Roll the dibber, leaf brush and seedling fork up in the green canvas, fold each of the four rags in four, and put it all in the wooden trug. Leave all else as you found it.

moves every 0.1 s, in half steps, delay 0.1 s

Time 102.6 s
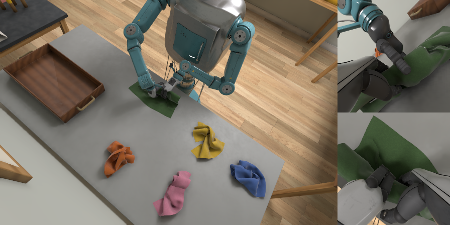C561 R514736421552546572473589463050t515515625i521581625m505578624e472675462 L522741410487598483558521579000t518457623i521438624m504450625e613712418

R470500470479500516500t500497500i500501500m499518500
R470498470478500517500m500517500e482478503
R470494470476500518500
R470490473474500519500t500497500i500502500 Lt498496499i500503500
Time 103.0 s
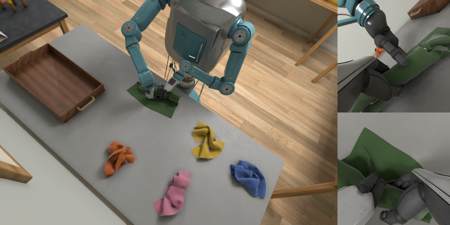C561 R509736415547561564464579451058t515513625i521582625m504589625e468671463 L522741410487598483558521579000t517458623i521437625m504451625e613712418

R466480481473500518500t500492500i500507500m500511499 Lt499495499i500504500m500502499
R460470493476500515500m500501500 Lt499494498i500505499m500503499
R451460504481500514500m500493501 Lt498498499i500502499m500502499
R444454515482500513500t500496500i500504500
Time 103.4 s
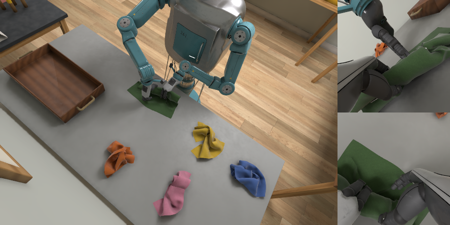C561 R502732411538577552455564438073t515506625i521587625m504601624e462667466 L522741410487598484558521579000t518457623i521439625m504450625e613712418

R444456522482500513500t500494500i500506500m500496501
R450464530482500513500 Li500501500
R458474531481500514500
R465482534481500514500e464480552 Lt498498500
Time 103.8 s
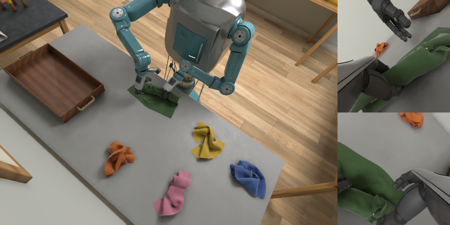C561 R490724415530586541449550430079t515500625i521594625m504594626e452662476 L522741410487598484558521579000t517458623i521439624m504451625e613712418

R470486533479500516500
R474488535480500517500
R476492535481500514500
R479494536482500513500
